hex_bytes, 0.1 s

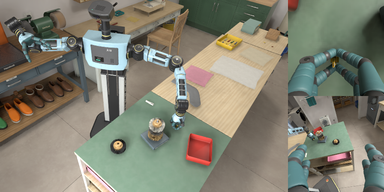R -548 653 1016, 72 44 -54, -68 25 -69, 112, tips 19 -66 131, 19 66 131, -19 66 131, -19 -66 131. L 306 1137 920, 0 100 0, -99 0 -14, 0, tips 19 6 129, 19 -6 129, -19 -6 128, -19 6 129. Base. Camera 1158, 5 68 73, 100 -7 0

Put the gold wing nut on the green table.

800800800800800800000800800800800800800800800800800800800800800800800800800CF880084280C8007AE80F8007B981080084C812800800800
